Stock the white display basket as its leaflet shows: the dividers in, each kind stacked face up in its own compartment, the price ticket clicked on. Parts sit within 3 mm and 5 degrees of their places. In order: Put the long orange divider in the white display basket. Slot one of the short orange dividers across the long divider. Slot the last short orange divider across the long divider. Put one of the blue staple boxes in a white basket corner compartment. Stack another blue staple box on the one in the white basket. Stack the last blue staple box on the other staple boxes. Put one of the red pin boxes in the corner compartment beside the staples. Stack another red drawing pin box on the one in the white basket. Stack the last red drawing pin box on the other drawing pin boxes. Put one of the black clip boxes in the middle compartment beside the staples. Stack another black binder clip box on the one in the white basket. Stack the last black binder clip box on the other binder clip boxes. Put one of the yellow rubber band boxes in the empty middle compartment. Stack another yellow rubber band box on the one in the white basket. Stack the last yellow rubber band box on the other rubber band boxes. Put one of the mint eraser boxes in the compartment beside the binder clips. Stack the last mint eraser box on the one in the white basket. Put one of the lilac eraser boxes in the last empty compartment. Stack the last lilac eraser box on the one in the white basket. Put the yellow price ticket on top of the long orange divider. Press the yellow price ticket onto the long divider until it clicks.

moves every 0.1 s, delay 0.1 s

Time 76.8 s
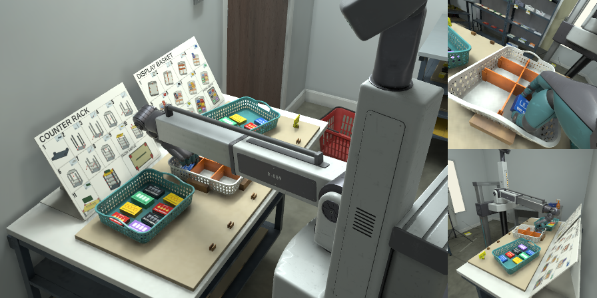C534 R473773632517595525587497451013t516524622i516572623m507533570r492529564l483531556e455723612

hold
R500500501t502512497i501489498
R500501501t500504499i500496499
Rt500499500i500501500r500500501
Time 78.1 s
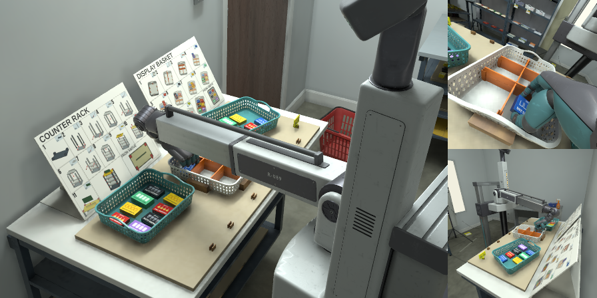C534 R473773632517595525587497451016t516522622i515573623m507533570r492529564l483531556e456724612

R501492500501500501500
R501484500502500502500
R502472499503500504500t500501499
R501462499504498505500
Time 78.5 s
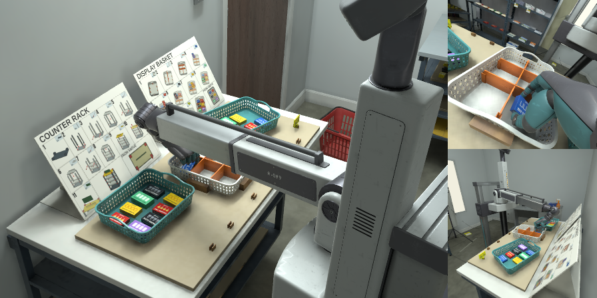C534 R473770632516595527587499451017t515521622i515573623m507533570r492529564l483531556e457720611

R502464497503489506500m500500501r500500501l500500501
R502473494500478507500t500498500i500501500m500502505r499501505l500500502
R502485491496467506500t500498501m500501510r499501506l499500507
R502495490494459504500m500500510l500500510
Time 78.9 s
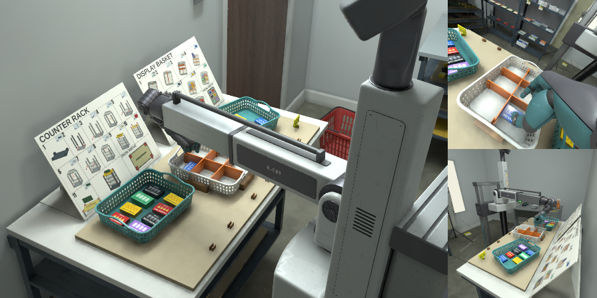C534 R473755630502595531594509466016t515522621i515573623m507533571r492529566l483531557e463705603

R502500490492455503500m499502509r500502508l500500509
R502501490491454502500r500502507l500501504
R501502490492454500500m499503505r500501503l500501502
R500502490492454498500r500500502l500501504
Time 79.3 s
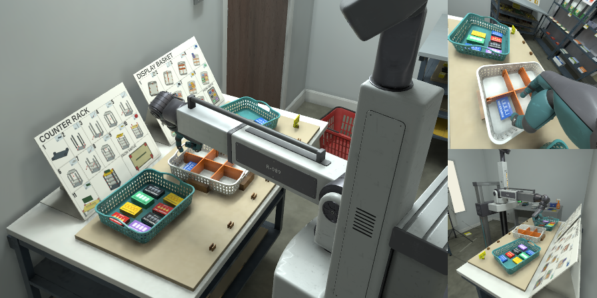C534 R473754626483597517597513520019t515520622i515574623m507534582r492530574l482531566e475702589

R499502490492454497500
R499504490492455497500m500500502l500501502
R499506491494461497500l500501501
R499508493495468497500
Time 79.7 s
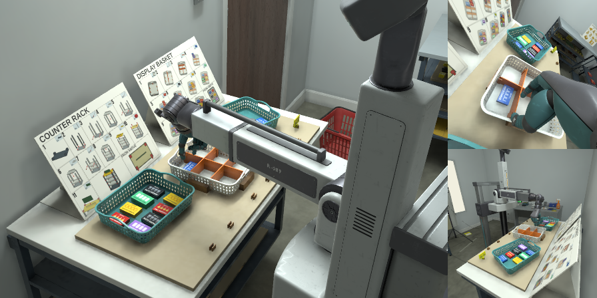C534 R473755620484598492563517576020t515520622i515574623m506536586r492531578l482532570e485701582

R499508495496478498500l500500501
R499506497498487499500
R500503499499494499500
hold
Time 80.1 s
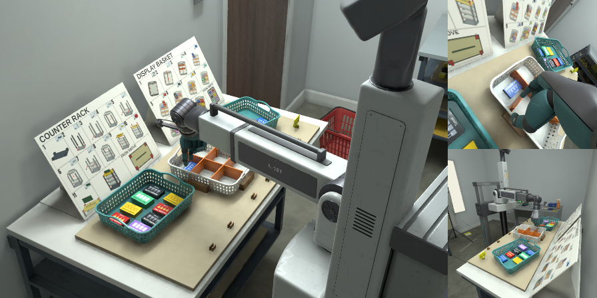C534 R473758616494598480525520595020t515520622i515574623m506536587r492531578l482532570e490703581

hold
R500500501500500500500
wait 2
Rt504502500i500504500m500501501
Rt528516499i500517499m499510516r499501505l500501502
Rt548536487i502544488m497547536r496524531l497506514
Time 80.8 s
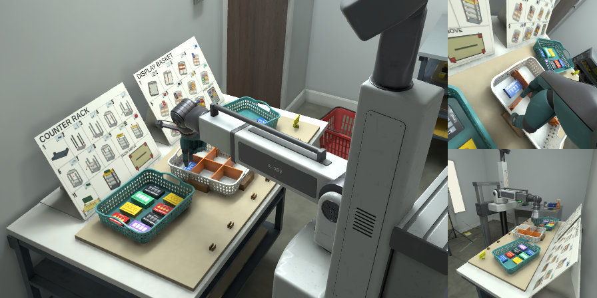C534 R473759616495598480523521595020t515520622i515575623m506536587r492531578l482532570e490703581

Rt547555471i507555475m498586526r492569538l488536531
Rt521563458i509545473m499594497r493594516l479572519
Rt492553461i509524479m501563481r495585485l482578495
Rt483530478l487552481
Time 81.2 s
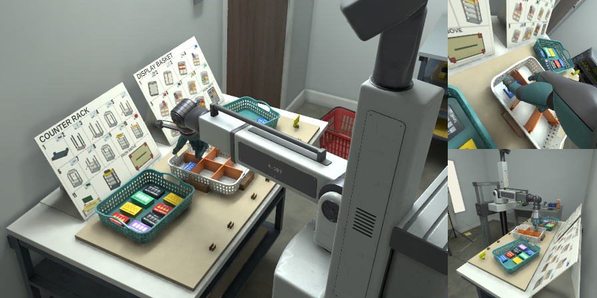C534 R473759616495598480523521595035t573574596i521631602m503617620r484593618l471567601e490703581

Rt488511493i503502498m501506495
Rt498496506i502495506m500485510r500497502l498503496
Rt494488514i502488512m500431518r502455523l502482513
Rt486482517i502476519m501397487r506407508l511442518
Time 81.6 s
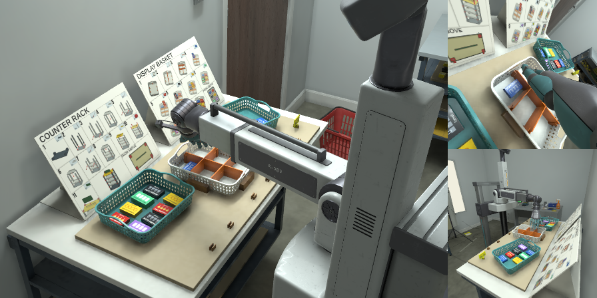C534 R473759616495598480523521595022t557602576i527638595m505639607r483638597l459619583e490703581

Rt478481514i501477516m501410459r508400471l519419492
Rt481489505i500485509m501453452r507434450l519432468
Rt490494502i500492504l514467468
Rt497497500m500497491
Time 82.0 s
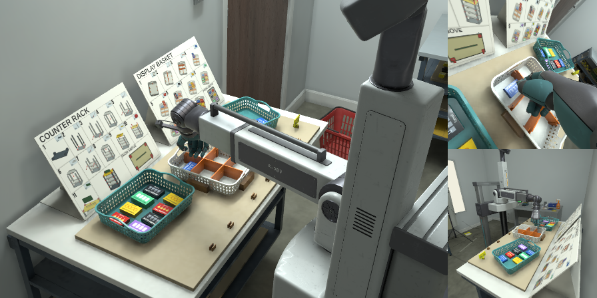C534 R473759616495598480524521595000t539583594i529615613m505535591r490537596l471547594e490703581

Rt500497501i500498501m500499497r500499497
R500504501t500498501r500499499l501499497
R500509500
R500514500t500499500r500500499
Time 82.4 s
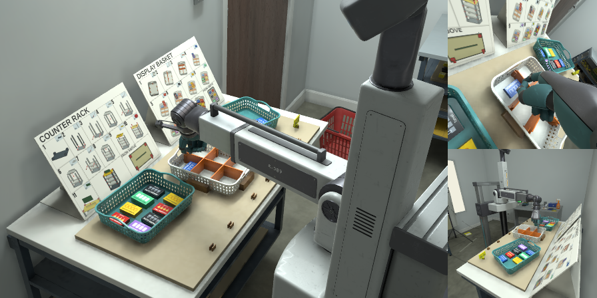C534 R473759616495598480523521595000t533579594i529610616m505529574r491526569l480529569e490703581

R500518501l502500497
R500520501
R500521501
R500518501l501500498
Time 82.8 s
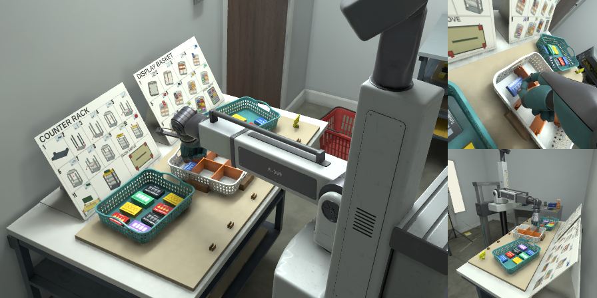C534 R473767616495598480524521595000t533578594i529610616m505529574r492526568l481528567e490709581

R500515501
R500509500
R500504500
hold
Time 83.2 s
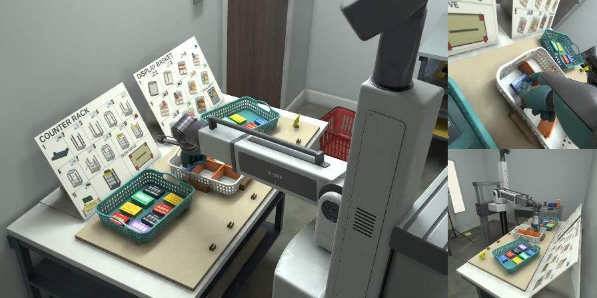C534 R473773616495598480523521595000t533578594i529610616m505529574r492526568l481528565e489714581

R500502501
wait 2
R499502502
R499502504
R498502505
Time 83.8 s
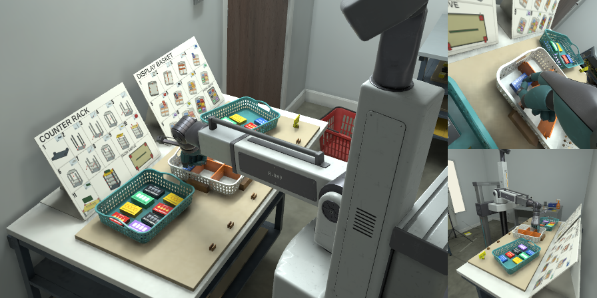C534 R473773616495598481523520595000t533578594i529610616m505529574r492526568l481528565e489715581

R498502506
R498502506
R498502505
Ri501502499
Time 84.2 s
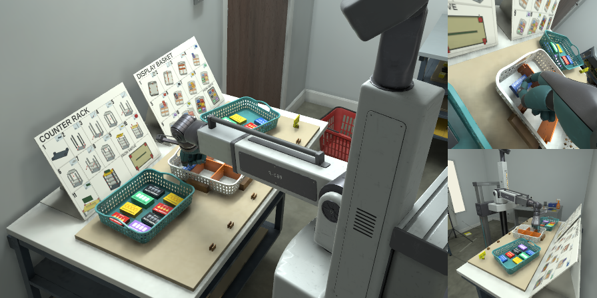C534 R473773618495598481524520595000t533578594i528609616m505529574r492526568l481528565e489715583

R499502502i502502499
R499501502i502503499
R500499501
R500495501
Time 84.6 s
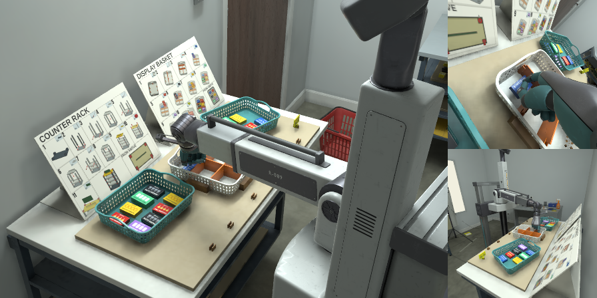C534 R472773619495598481524520595000t533578594i529610616m505529574r492526568l481528565e488715584

R500492501
R499494501i500499500
Ri499499500
R500500500
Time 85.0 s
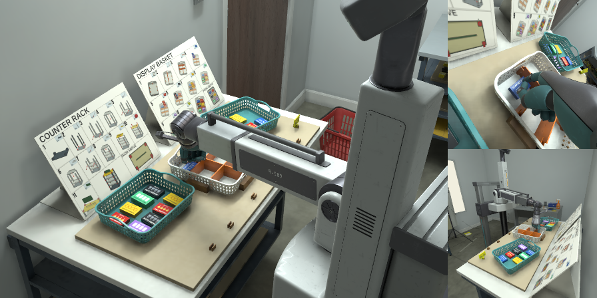C534 R472771619495598480524520595000t533578594i530612615m505529574r492526568l481528565e488713584

hold
hold
hold
R500488501
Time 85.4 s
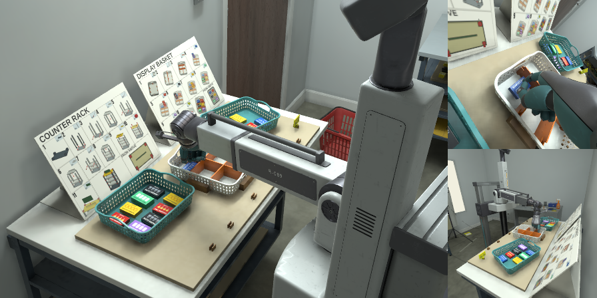C534 R472770619495598480524521595000t533578594i529611615m505529574r492526568l481528565e489712584

R500476501
R500473501
R500477501
R499487501
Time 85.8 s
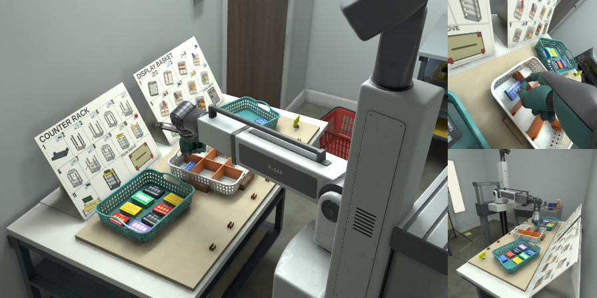C534 R472761619495598480523520595000t533578594i529611615m505529574r492526568l481528565e489706584

hold
R500500500
hold
R500500501
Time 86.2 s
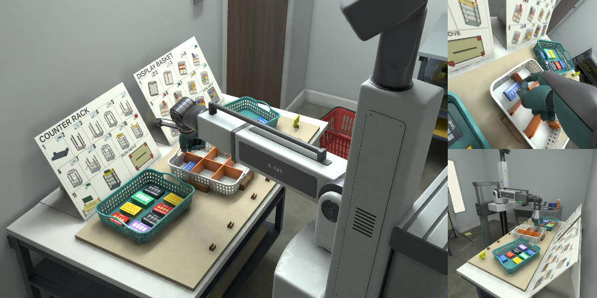C534 R472759619495598480524521595000t533578594i529611615m505529574r492526568l481528565e489703584

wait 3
Rt499498502
Rt498484515i496498501m500501502r500500501
Rt493458527i491496502m501503506r500501503l501501501
Rt488432526i490494503m501505509r500502505
Rt487435514i492495502m501503507r499504508l501503505
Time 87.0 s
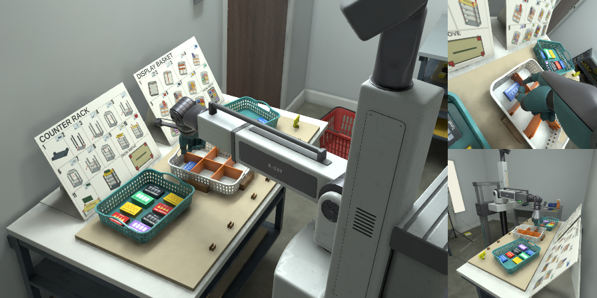C534 R472759619495598480524521595000t531562609i525609616m506530576r492526569l481528565e489703584

Rt488450501i495496501m500504506
Rm500503505
Rt496488498r500501502
Rr500501501l501501501
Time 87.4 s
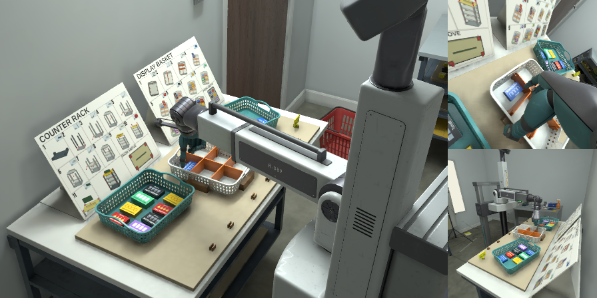C534 R472759619495598480524521595060t516494623i516603618m506535585r491530577l481531570e489703584

R501500501500498500500r500501501
R502500501500494500500l501501501
R504500502500490500500
R506501503500485500500
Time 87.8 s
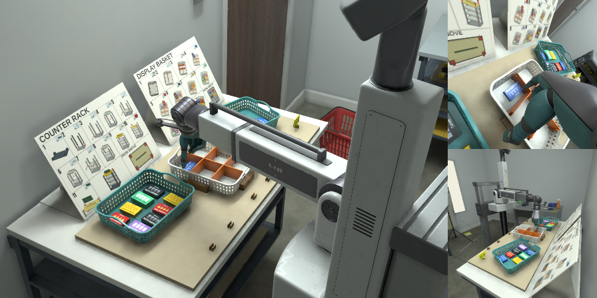C534 R473759619496598480520520596064t515490622i516603618m506536587r491531578l481532570e490703584

R506501503500485501500
R505500502499489501500
R503500501500494500500
R501500501
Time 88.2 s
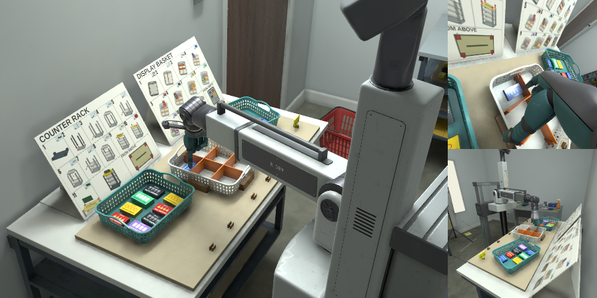C534 R475759620500598479502521598064t515490622i516603618m506536587r491531578l482532571e495703585

R500500501500499500500
R500500501
hold
hold
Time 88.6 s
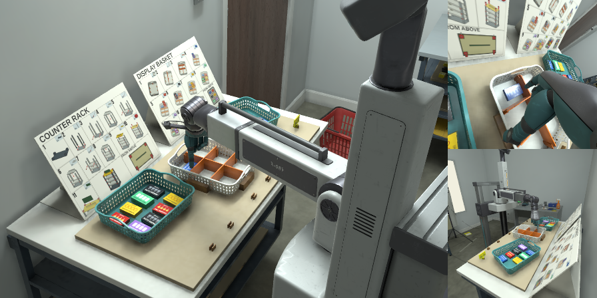C534 R475759620500598479498521598064t515490622i516603618m506536587r491531578l482532571e496703584

Rt505503501i500503499m500501501
Rt533523502i502513495m499511516r499502504l500501501
Rt556552490i506524487m497548536r497523531l498506513
Rt553578470i508529480m493586526r491570538l487535531
Rt517586454i509524480m497594498r491596514l478572520
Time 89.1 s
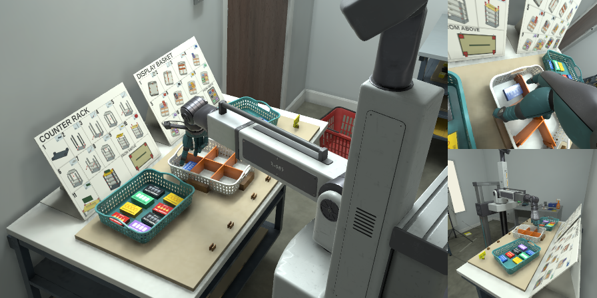C534 R475759620500598479498521598054t561523620i520621610m501563616r489542599l480535579e496703584

Rt485566461i506514485m503563481r495584485l479574500
Rm504531478l489552482
Rt487513492i501501498m503510490r501514489l497519486
Rt496498505i501494507m501486510r500496504l501505495
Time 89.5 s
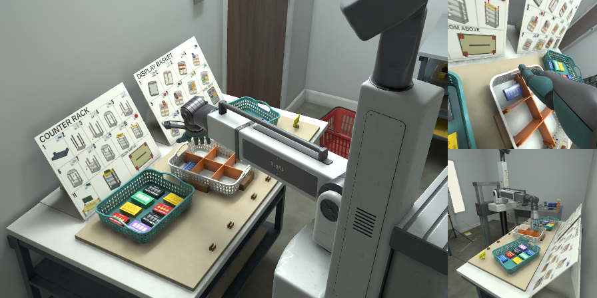C534 R475759620500598479498521598028t562599577i527640592m503643604r482636599l459611590e496703584

Rt494489513i502484515m501429522r502455522l503483512
Rt485483516i502479517m501394492r506408506l511444515
Rt478482513i501479515m501408463r508401468l518421491
Rt482488506i500486509r508435450l517433470
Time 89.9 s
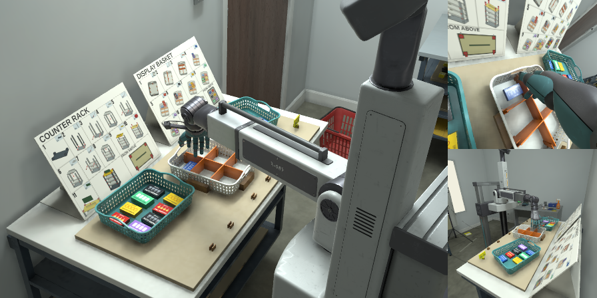C534 R475759620500598479498521598000t551592588i529626606m505578623r484591619l463595599e496703584

Rt490493503i500491505l513468469
Rt497497501m500497491l506492484
Rt499498501m500498492r500499497l503498491
R500503501t500498500r500499499
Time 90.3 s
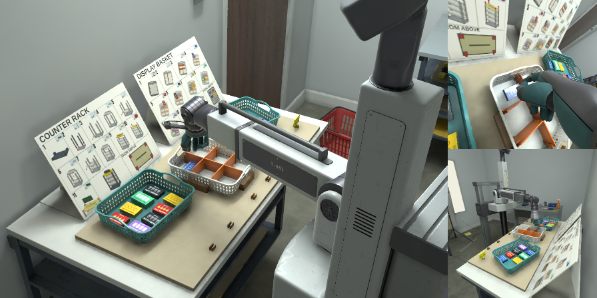C534 R475759620500598479498521598000t533580595i529611615m505531580r492527569l480530571e496703584

R500509500l501500496
R500515500t500499499l501500498
R500518501
R500520501t499500500l501500499
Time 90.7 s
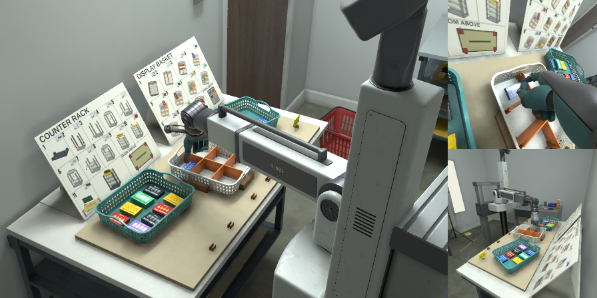C534 R476762620500598479498521598000t533578595i529610615m505529574r492526568l481529565e496706584

R500520501
R500518501
R500515500
R500510500
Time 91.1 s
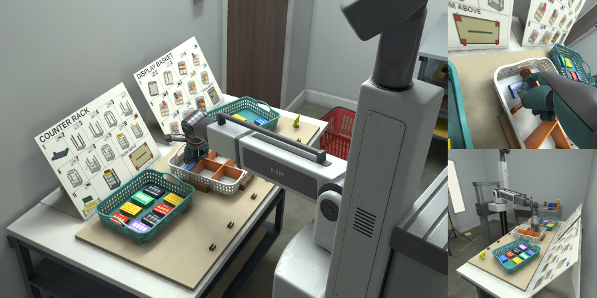C534 R476772620500598479498521598000t532578595i529610615m505529574r492526568l481529565e496713585

hold
hold
hold
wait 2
R499502499
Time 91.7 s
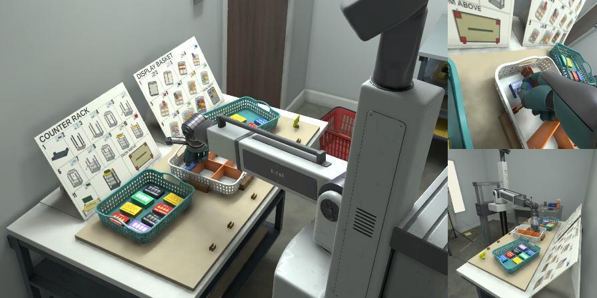C534 R476773620500598480498520598000t532578595i529611615m505529574r492526568l481529565e496715584

R498502497
R497502496i500498501
R496502495
R497502495i500496502
